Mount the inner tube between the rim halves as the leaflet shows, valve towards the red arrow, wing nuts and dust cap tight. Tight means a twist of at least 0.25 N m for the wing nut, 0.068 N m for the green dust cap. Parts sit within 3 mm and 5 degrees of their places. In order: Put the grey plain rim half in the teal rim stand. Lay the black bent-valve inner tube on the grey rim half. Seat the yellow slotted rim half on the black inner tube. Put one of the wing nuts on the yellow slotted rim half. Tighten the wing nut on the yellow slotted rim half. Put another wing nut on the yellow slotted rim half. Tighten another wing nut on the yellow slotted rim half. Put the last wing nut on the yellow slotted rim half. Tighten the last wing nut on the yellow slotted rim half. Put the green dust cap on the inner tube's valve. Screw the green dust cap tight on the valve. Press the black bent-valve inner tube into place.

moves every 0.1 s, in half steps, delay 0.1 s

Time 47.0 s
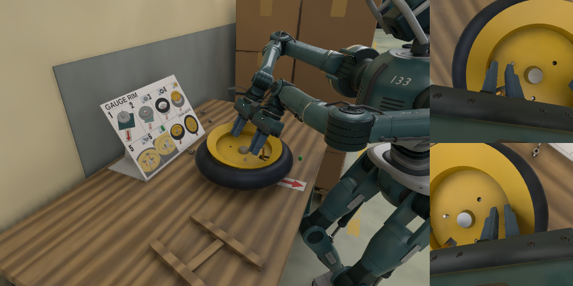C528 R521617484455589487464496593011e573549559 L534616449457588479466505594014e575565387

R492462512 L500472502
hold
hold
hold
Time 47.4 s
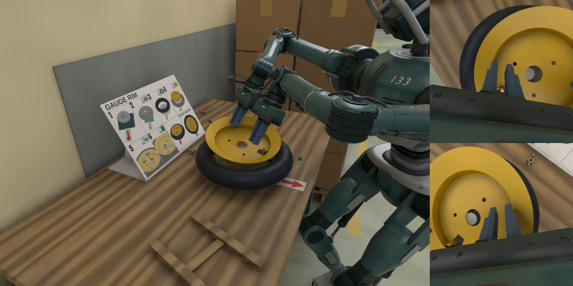C528 R520609486455588487465496594014e575547560 L534609450457588479466505594014e575562388

hold
hold
hold
R500514506492500496500 L496502508492500494500
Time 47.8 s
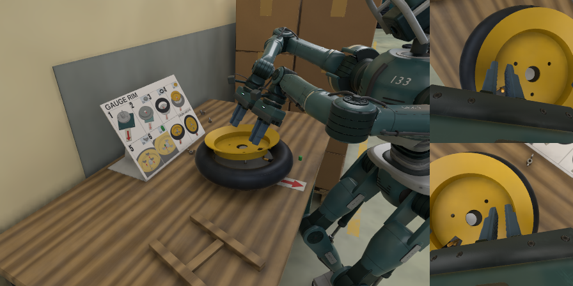C528 R520609485454588488465495594014e574547559 L534609449457588479465505594014e576562388

R502528512486500490500 L492506516486500490500
R502538512486500490500 L494516516486500492500
R502538504490500494500 L498526508490500496500
R502538498 L502534498
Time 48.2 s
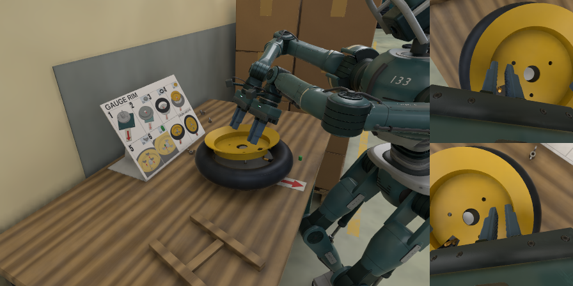C528 R521615487459589481465504594014e576551563 L533611452462588472466515593014e575562395

R502536498 L502534496
R502530500 L502528494
R500522504 L504520492
R496512510 L506510488
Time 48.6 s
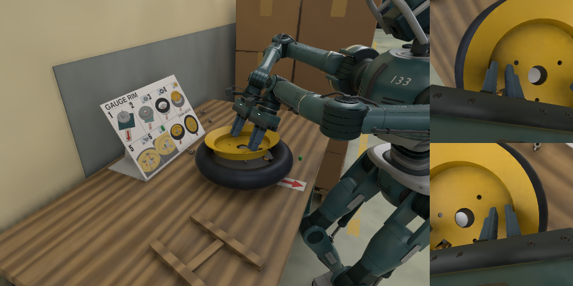C528 R521621487460589480466506594014e576553563 L533617451462588471466516593014e575564395

R494506516 L506502484
R494502518 L506498480
R492502524 L506498478
R490502526 L506498476
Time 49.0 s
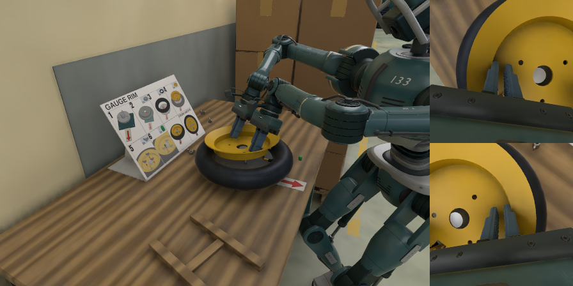C528 R521622488460589478465507593010e577555564 L534618449461588472467515593010e575565392

R488502528 L506496474
R488500526506504502500 L506498474496496498500
R488494526510506504500e504488502 L504498472498496498500
R488488524514506506500 L504500472500496500500
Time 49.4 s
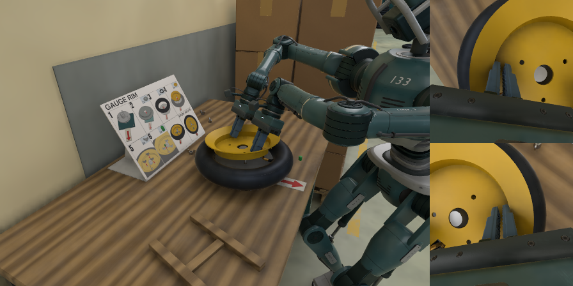C528 R521622489461589476463508593007e577554565 L535618449461589475468512594006e575565389

R490484522516506510500 L506500470502494502500
R490484522518506510500 L508500470502494504500
R490482522516506510500 L508500470502494504500
R492488518514506508500 L508502468
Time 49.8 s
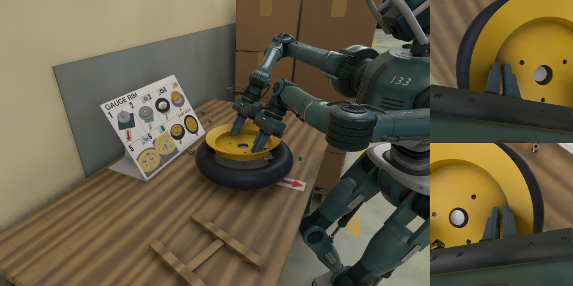C528 R521619488457589482463501593006e576552563 L536618448457588481467504594006e576566384

R494492516 L508502466494496498500
L508502468
hold
hold
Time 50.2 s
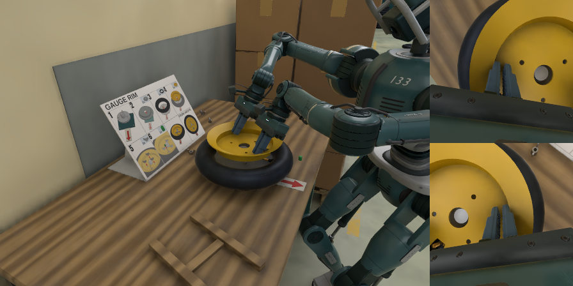C528 R522618487456588484463498593007e575551562 L537618447456588483467501594006e576566382

hold
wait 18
R486506526 L504508474
R486512526 L502516474
R484514526 L500518474
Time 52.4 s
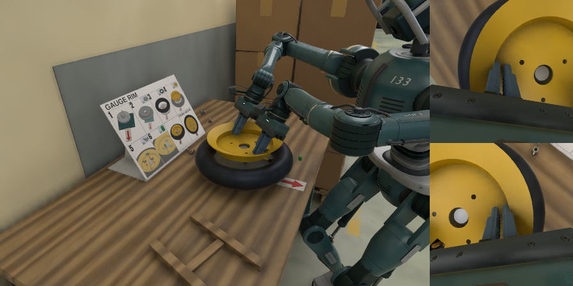C528 R522619487456588484462498593006e575551562 L537619447456588484467501594006e576566382

R482512526 L498516474
R484508526 L500510476
hold
hold
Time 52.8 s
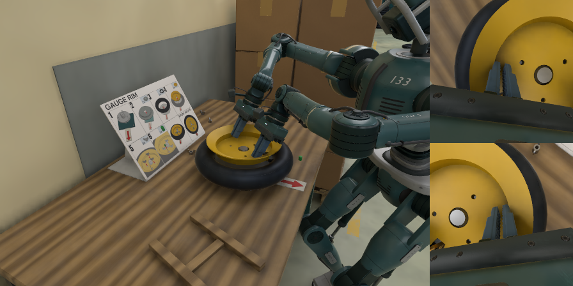C528 R522621487456588484462498593007e575552561 L536621447456588483467502594006e576568382

L504502474
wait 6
R486500526 L502504474
R486504526 L502506474
R486508524 L502510474
R488508524 L504512474
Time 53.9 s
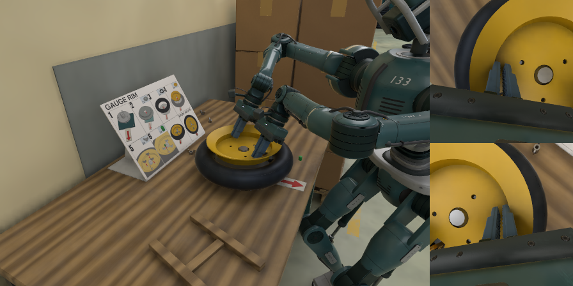C528 R522622487456588484462498593007e574553561 L536622447456588484467501594006e576568382

R488508526 L504512474
R488510526 L504512476
R486510526 L502514476
R486510526 L504514474
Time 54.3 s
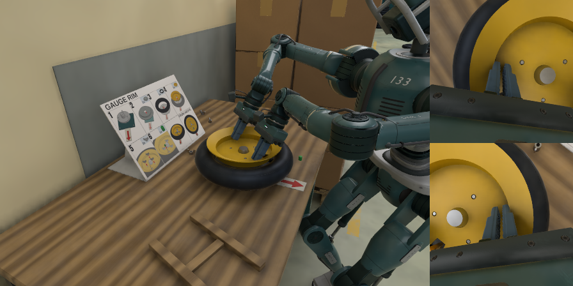C528 R522624487456588484463498593007e574553561 L536624447456588483467501594007e576569382

R488510524 L504512474
R488510526 L504512474
R486510526 L502512476
R486510526 L502514476
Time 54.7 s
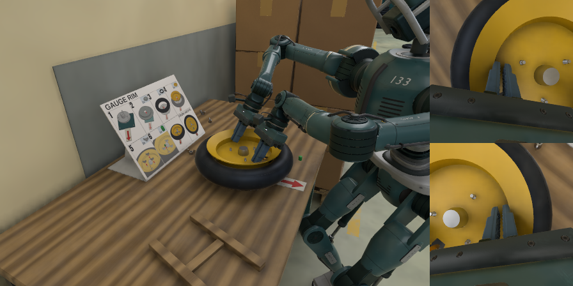C528 R522626487456588484462498593007e574554561 L536626447456588483467502594007e576570382

R488510526 L504514474
R488508526 L504510474
hold
hold
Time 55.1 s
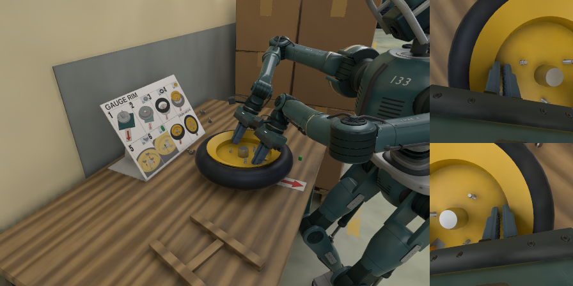C528 R522628487456588484462498593007e573555561 L536628447456588483467501594007e576571382

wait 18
R490502518 L500502482
R492500512 L498500490
R496498504 L496500496
R498498498 L496500502
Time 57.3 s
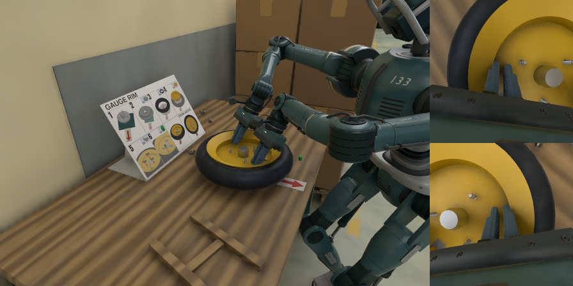C528 R522628486455588485463497593010e573555560 L536628447457588482467503594010e576571384

R500498492 L496500506
R502496490 L494496508
R504486490 L496486508
R502472494e502484498 L498472504e502494502
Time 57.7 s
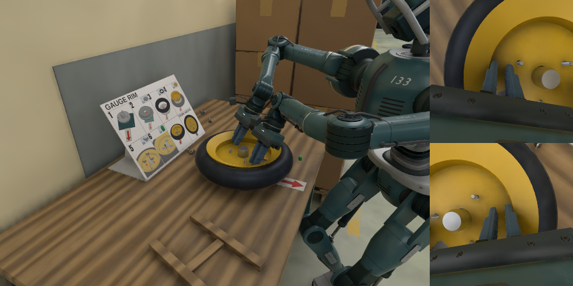C528 R522628485454588488465495594014e571554558 L535628448458588480465505594014e576571387

R500444498e510474504 L500446502
R500424500e516466506 L500424500
R500420500 L500420500
R500436500 L502436500
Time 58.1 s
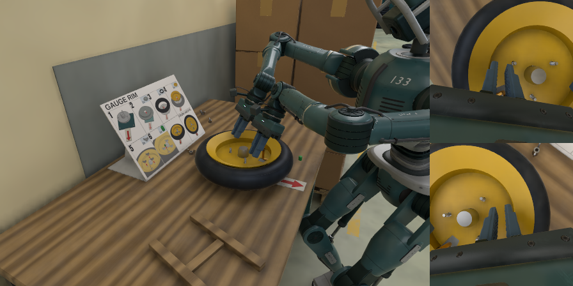C528 R522615484454588488465495594014e573548559 L534615449458588479465505594014e575564387

R500464502 L500464500
R500488502
hold
hold
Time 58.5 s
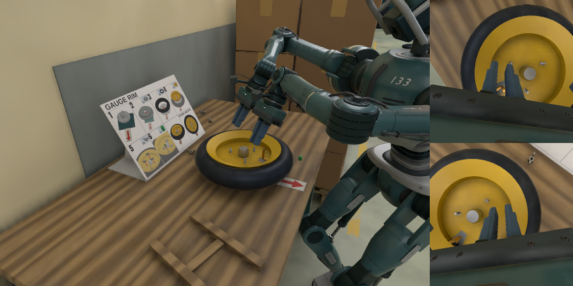C528 R522608484454588488465495594014e574547559 L534609449458588479465505594014e576562387

hold
B500500501
B498499509
B495498523
B492496540
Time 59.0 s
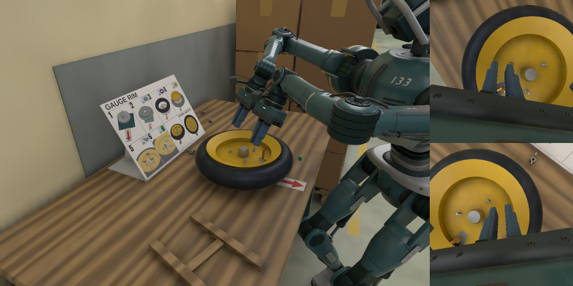C528 R522609483455588487464495593014e574547559 L535609447458588478464506593014e576562387

B490495554
B488494564
B487494569
B486494571
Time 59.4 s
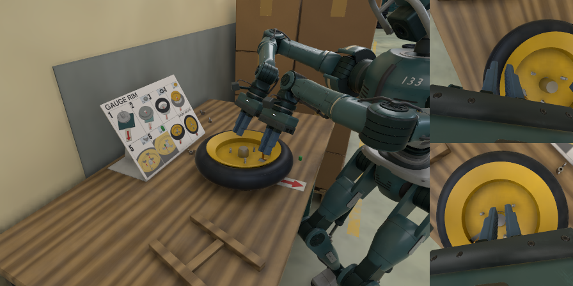C528 R523609464457588480449495586014e563547549 L541609432462588472449505586014e590562379

B487494569
B488494560
B491495549
B494497534
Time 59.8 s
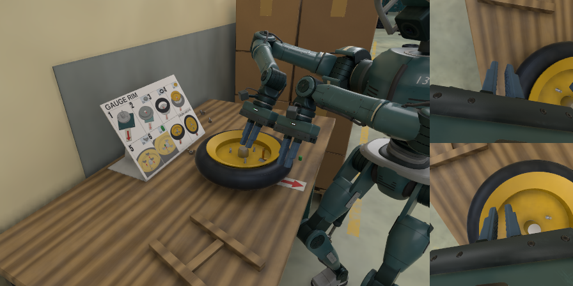C528 R528609442462588472433495574014e549547531 L553609413469588465433505574014e614562371

B497499517
hold
R500500500
hold
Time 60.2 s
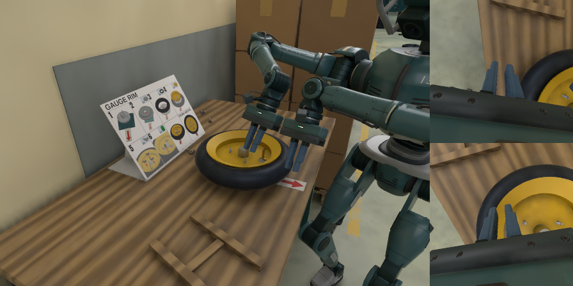C528 R530609438463588471431495572014e547547528 L555609411470588464431505572014e618562371

hold
hold
R478506526502510496500
R453510555506520492504
R433508579508528488500
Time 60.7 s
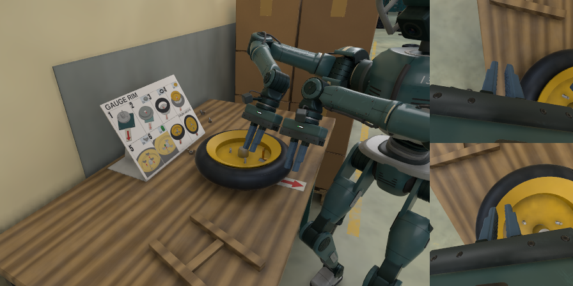C528 R528609440463589472432495573014e547547529 L555609411470588464431505572014e617562371

R423504589508532486506
R419500595508536484500e516514538
R421500595508536484503e514506528
R419498595506536484500e512508524
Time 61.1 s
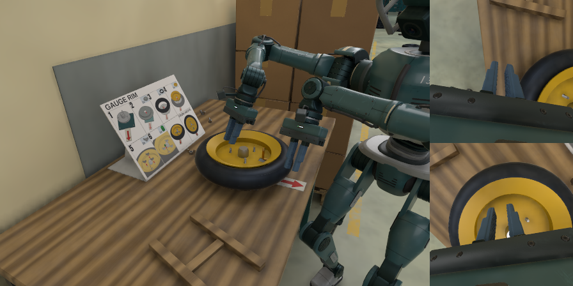C528 R511610460469594486453497588023e551551539 L555609411470588464431505572014e617562371

R419500595506534484500e506510514
R419502595506534484500e502506506
R421506593504536484504e498500496
R429520583502536484500
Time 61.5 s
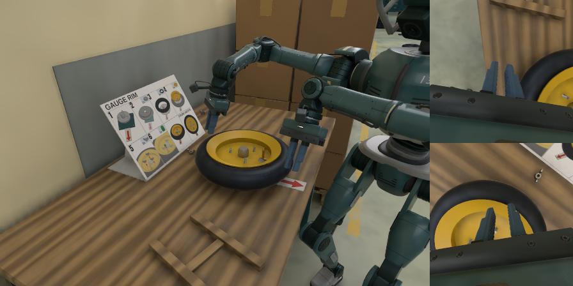C528 R497610478477597496472498596023e552553541 L555609411470588464431505572014e617562371

R437538571500534484500
R453566555500534484500
R464586542500534484504
R474596532498532484500
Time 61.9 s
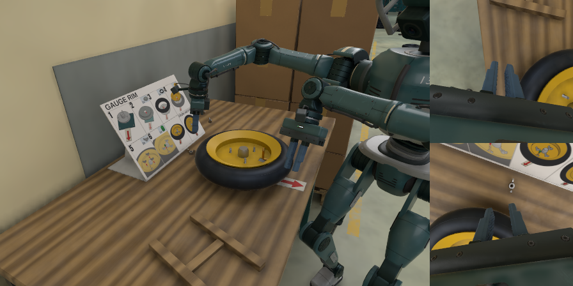C528 R484618493489599500497499600027e549555537 L555609411470588464431505572014e617562371

R480592522498528488500
R488570514498520492500
R492544506498512496500
R496520504
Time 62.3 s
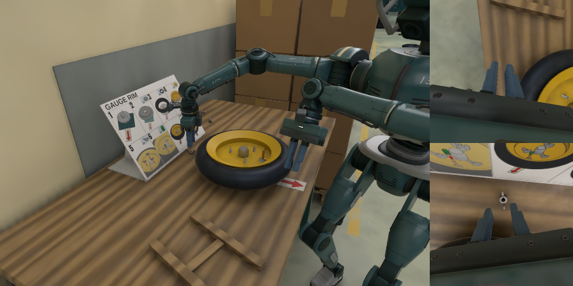C528 R479637499500600500519500598031e545563528 L555609411470588464431505572014e617562371

hold
R500500500500500500500
hold
hold
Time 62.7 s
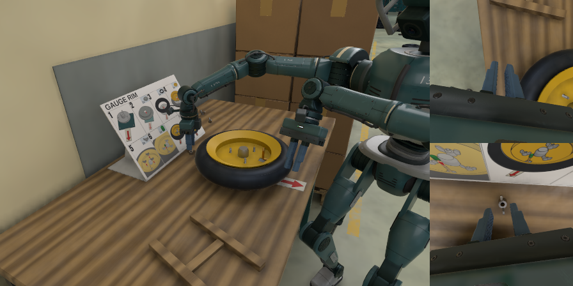C528 R479639499500600500520500598031e545563528 L555609411470588464431505572014e617562371

R500512502
R500524506
R500530506
R500526502
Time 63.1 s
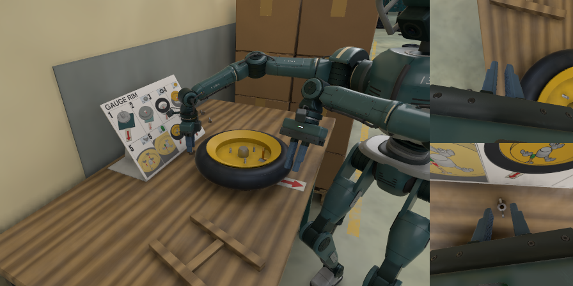C528 R479643500500600500520500598031e544565528 L555609411470588464431505572014e617562371

R500522498
R500518500
R500512500
R500504500
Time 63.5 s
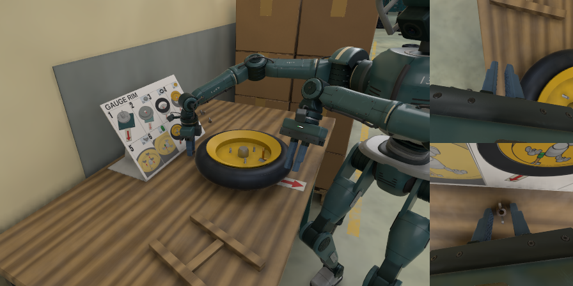C528 R479646500500600500520500598031e544567527 L555609411470588464431505572014e617562371

hold
R500500500500500500469
hold
hold
hold
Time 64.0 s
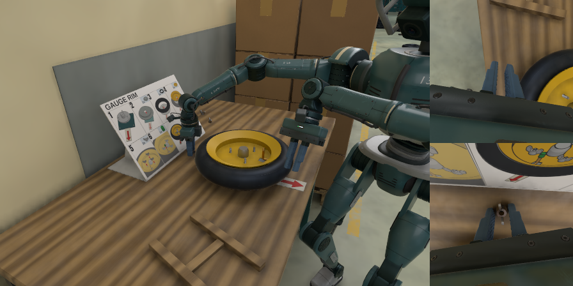C528 R479647500500600500520500598018e544567527 L555609411470588464431505572014e617562371

hold
hold
R500498500
R500488500
R500472502
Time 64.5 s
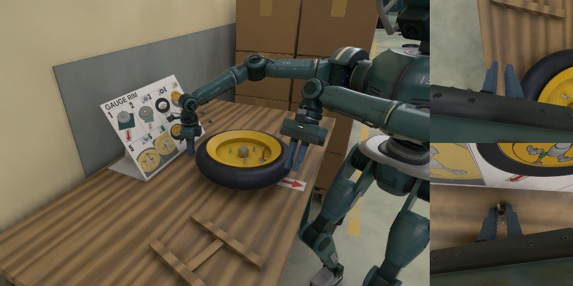C528 R479647500500600500520500598016e544567527 L555609411470588464431505572014e617562371

R502450500e502472508
R504430498500498500500
R508410494500494500500
R514398490500492500500
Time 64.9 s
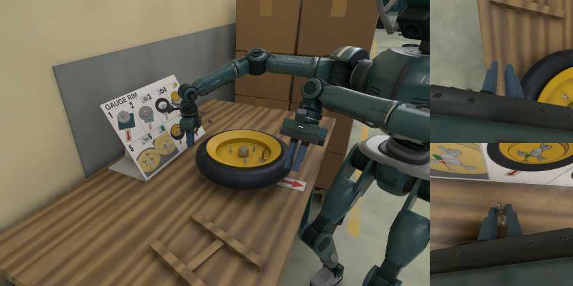C528 R480632499500600500518500598016e546560530 L555609411470588464431506572014e617562371

R520398486500492500500
R530410478502492498500
R544430469500490498500
R558450459500490500500
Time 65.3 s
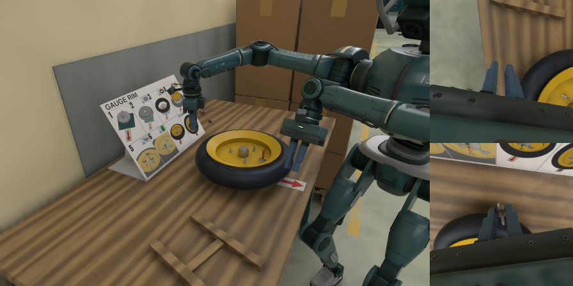C528 R484615496500600500513500599016e548555534 L555609411470588464431506572014e617562371

R575474449500490500500e516484524
R585490441500490498500
R591498435500490498500
R589506435500492498500
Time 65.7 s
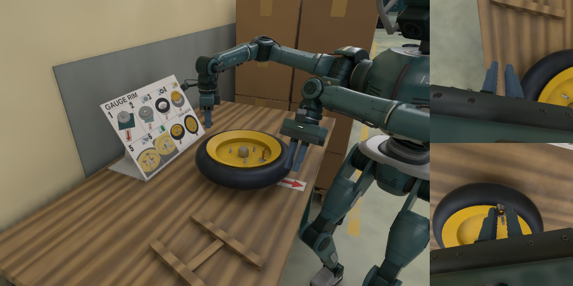C528 R500610485499600500505500600016e551552539 L555609411470588464431505572014e617562371

R579526443500492498500
R565548453498490498500
R544556469498492498500
R526550482
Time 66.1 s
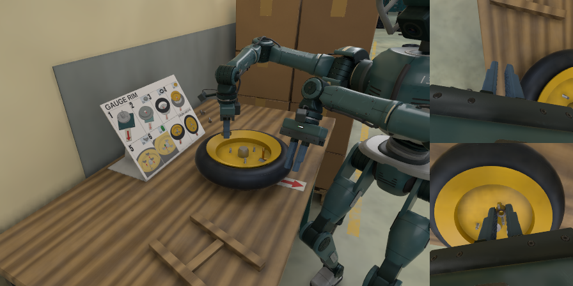C528 R516618473500600500498500600016e550553538 L555609411470588464431505572014e617562371

R512530492500498500500
R502510498500498500500
hold
R500500500
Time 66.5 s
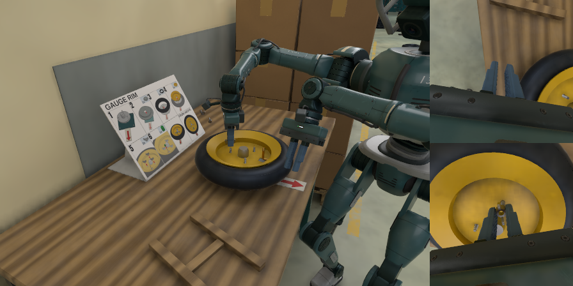C528 R517621472500600500497500600016e550554538 L555609411470588464431505572014e617562371

hold
R502504502
R502508504
R502512504e502496502
R502512502
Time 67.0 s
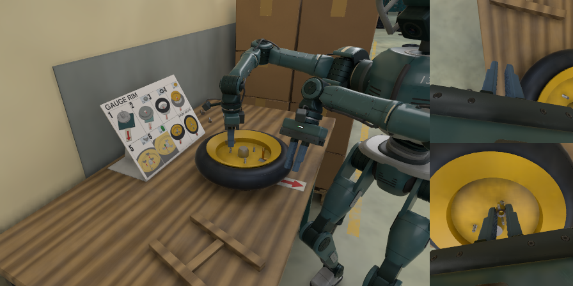C528 R518623473500600500497500600016e550554538 L555609411470588464431505572014e617562371

R500510500500508500500
R500510500500518500500
R500510500500528500500
R500510500500532500500
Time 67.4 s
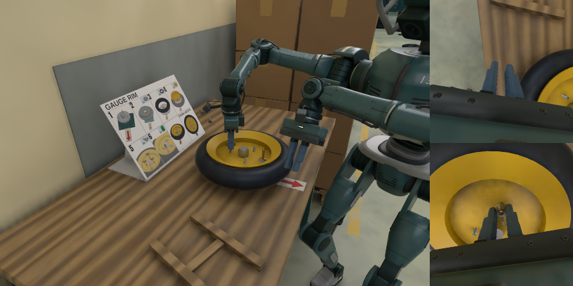C528 R518625473500600500505500600016e550554538 L555609411470588464431505572014e617562371

R500510500500532500500
R500510500500530500500
R500508498498522500500
R500508498e500512504
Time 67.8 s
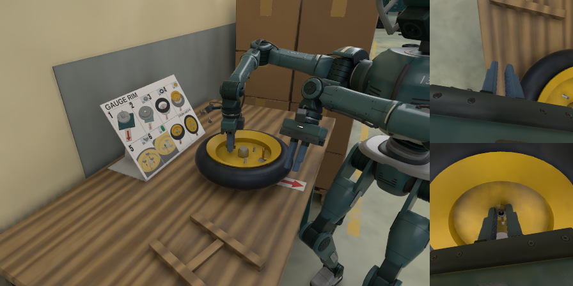C528 R518627473500600500529500596016e550555537 L555609411470588464431505572014e617562371

R500508500e500512504
R500510500e498506498
Re498506498
hold
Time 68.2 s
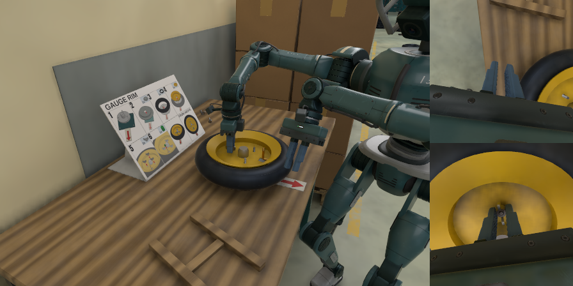C528 R518628473500600500530500595016e549557538 L555609411470588464431505572014e617562371

R500504500500500500500
hold
hold
R500504498500518500500
R500504498500548500500
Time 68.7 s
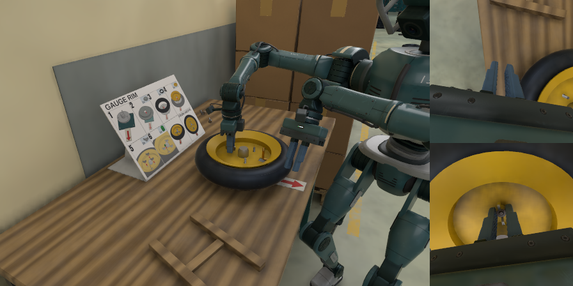C528 R518628473500600500531500595016e549557538 L555609411470588464431505572014e617562371

R498504498500570500500
R498504498500578500500
R498504498498578500500e500494498
R498504498498578500510
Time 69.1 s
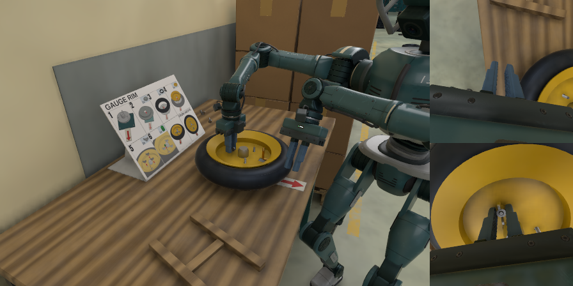C528 R518629473500600500572499569016e549557538 L555609411470588464431505572014e617562371

R498504500500558500507
R498504500500528500500
R500492500
R500480500500500502495
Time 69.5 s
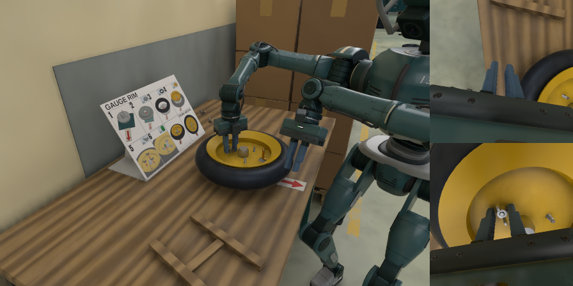C528 R518629472501600500591499542023e549557537 L555609411470588464431505572014e617562371

R496470500500490502500
R492466498500476500490
R484472496500454498500
R478484494500432500490
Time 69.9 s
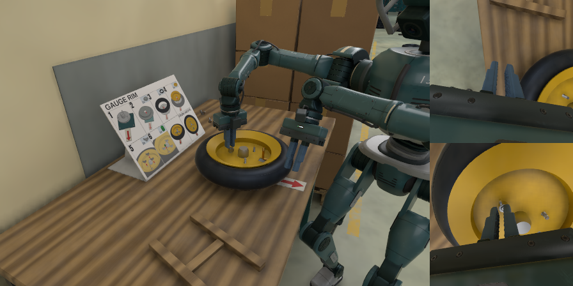C528 R517623472500600500585500552007e550556538 L555609411470588464431505572014e617562371

R476496496502424500500e494494486
R478504496502432500500e492494482
R486510496500454500500
R494518498
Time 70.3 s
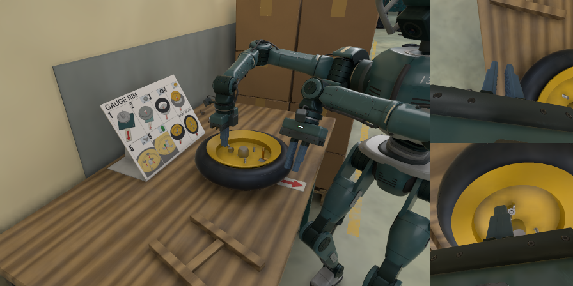C528 R512623471500600500548500588000e548555535 L555609411470588464431505572014e617562371

R502516510
R508510528
R516502538
R524500536
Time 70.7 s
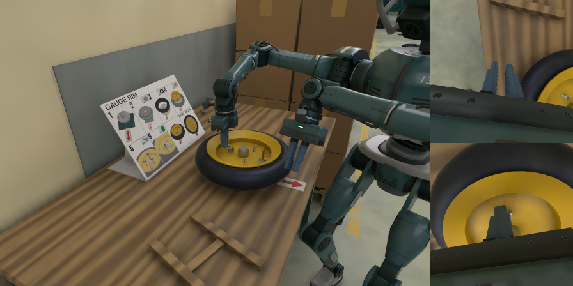C528 R513625475500600500546500589000e549556537 L555609411470588464431505572014e617562371

R532500524
R538500504
R540500486
R538500478
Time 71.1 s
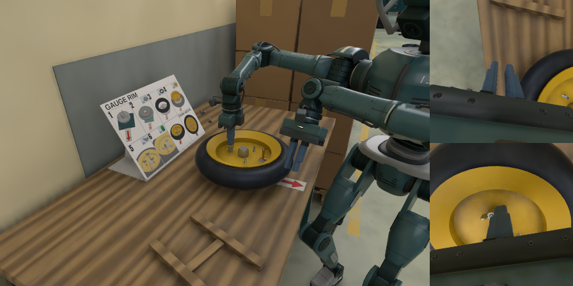C528 R520625478500600500547500588000e553558543 L555609411470588464431506572014e617562371

R524500470
R500500464500498500500
R486502460
R482502460
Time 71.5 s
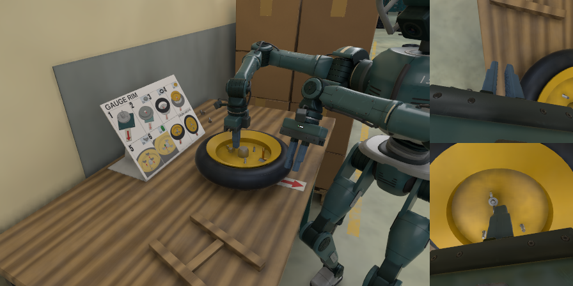C528 R522625472500600501546499589000e550557539 L555609411470588464431506572014e617562371

R476500466e484488464
R464500488
R458500508
R460500520
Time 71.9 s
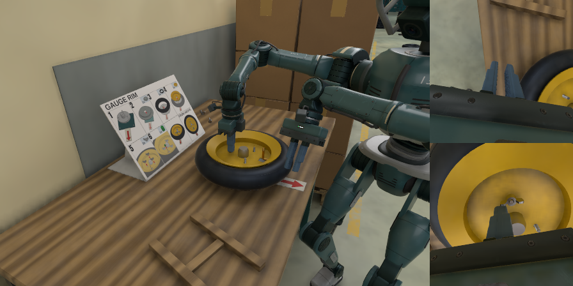C528 R516625468501600500546500589000e547555533 L555609411470588464431505572014e617562371

R470500530
R488502540
R506500542
R518500540
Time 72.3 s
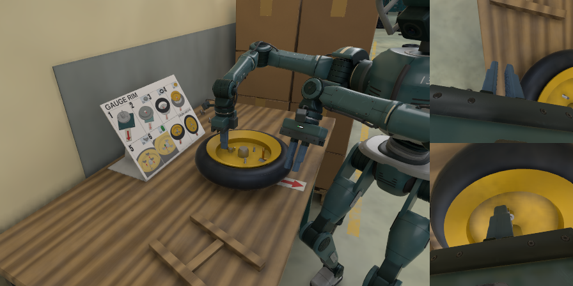C528 R512625473500600499546501589000e549556536 L555609411470588464431505572014e617562371

R528502530
R538502516
R542502498
R540500484
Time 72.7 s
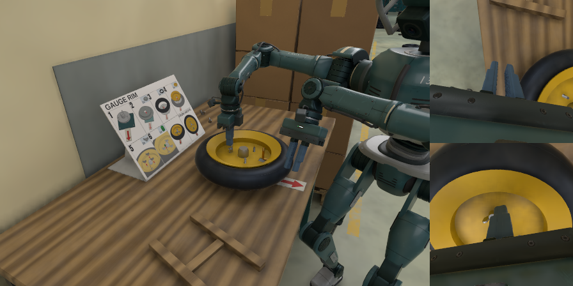C528 R518626478500600500546500589000e552558543 L555609411470588464431505572014e617562371

R528500472
R512500462
R500500468e486486474
R498500484
